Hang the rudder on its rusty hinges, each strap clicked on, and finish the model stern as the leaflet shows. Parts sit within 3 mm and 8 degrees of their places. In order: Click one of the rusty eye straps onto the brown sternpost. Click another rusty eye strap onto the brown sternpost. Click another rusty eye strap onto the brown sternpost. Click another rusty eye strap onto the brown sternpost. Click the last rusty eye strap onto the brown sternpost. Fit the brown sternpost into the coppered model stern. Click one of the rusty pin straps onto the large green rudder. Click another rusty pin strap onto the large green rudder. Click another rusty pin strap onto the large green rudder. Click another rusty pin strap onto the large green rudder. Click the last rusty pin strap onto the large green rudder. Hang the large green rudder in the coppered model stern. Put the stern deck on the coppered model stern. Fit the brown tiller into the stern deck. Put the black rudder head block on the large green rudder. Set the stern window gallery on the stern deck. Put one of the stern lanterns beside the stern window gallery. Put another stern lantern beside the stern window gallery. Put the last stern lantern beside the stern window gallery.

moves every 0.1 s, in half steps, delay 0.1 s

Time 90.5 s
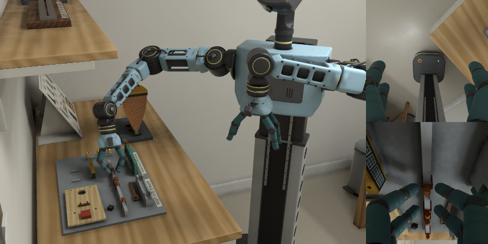C525 R433695571511594466595500532018t518483631i519518631m481517631r481483631e469613646 L549631504500600500410500544112t519566631i519434631m481434631r481566631e624592507

Rt500505500i500495500m500494500r500505500
Rt501500500i500499500m500494500r500505500
Rm500494500
Rt500499500m500494500r500505500
Rm500495500r500505500
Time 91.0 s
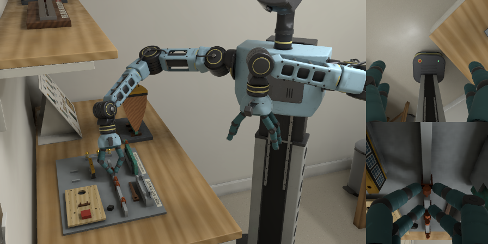C525 R433695571511594466595500532014t519485631i519515632m481509631r481489631e469613646 L549631504500600500410500544112t519566631i519434631m481434631r481566631e624592507

Rr500505500
Rt500501499i500498499m500498499r500501499
Rt500509496i500486494m500487493r500512494
Rt500517492i500474487m500475484r500523486
Rt500519491i500472485m500473482r500527483
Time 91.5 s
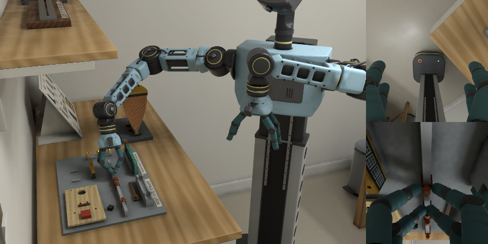C525 R433695571511593466595500532010t519487630i519513630m481505631r481493631e469613646 L549631504500600500410500544112t519566631i519434631m481434631r481566631e624592507

Rt500512495i500481491m500479487r500521488
R503490500t500513495i500481491m500478487r500521488
R503472500t500514494i500480489m500477485r500522486
R503446500i500478488m500476484r500524485
R503420502t500515493i500476487m500475484r500525485
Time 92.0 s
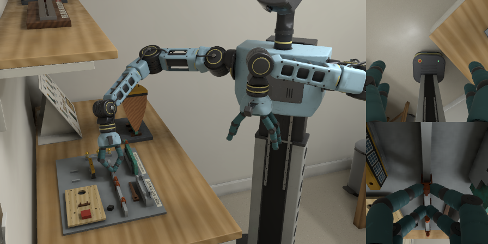C525 R433694571511594466595500532005t519489629i519510630m481504630r481494630e469613647 L548631504500600500410500544112t519566631i519434631m481434631r481566631e624592507

R510412523i500475486m500474483r500526484
R521420557t500516492i500474485m500473481r500527483
R535444595t500517491i500473484m500472480r500528482e540420566
R545468621t500518491i500472483m500471479r500528481
R547484628
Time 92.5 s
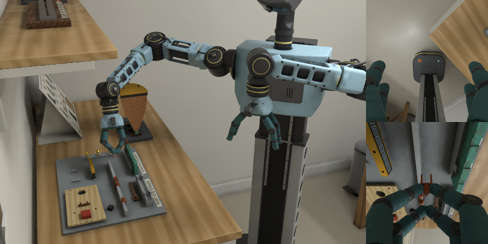C525 R437678580510594466595501532005t519489629i519510630m481504630r481494630e473601655 L549631504500600500410500544112t519566631i519434631m481434631r481566631e624592507

R547494625
R539504604
R528516572
R516520541
Rt500515493i500475486m500474483r500526484
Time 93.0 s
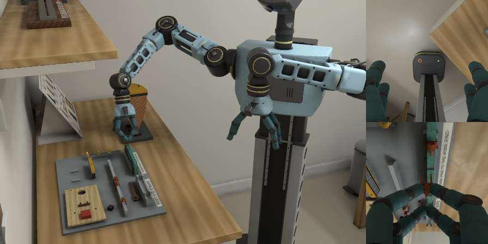C525 R445678602510593466595501532005t519489629i519510630m481504630r481494630e485588667 L549631504500600500410500544112t519566631i519434631m481434631r481566631e624592507

Rt500509496i500484492m500482489r500518490
Rt500506498i500488495m500486493r500513494
hold
Ri500488495
R503500502t500508497
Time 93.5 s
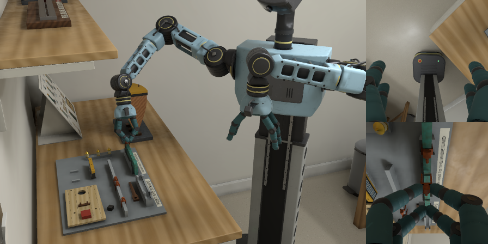C525 R445680603511593466595500532006t519488630i519510630m481504631r481493630e485587667 L549631504500600500410500544112t519566631i519434631m481434631r481566631e624592507

R503508502501500498500
R503516502
R503524502
R504528501
R504528501
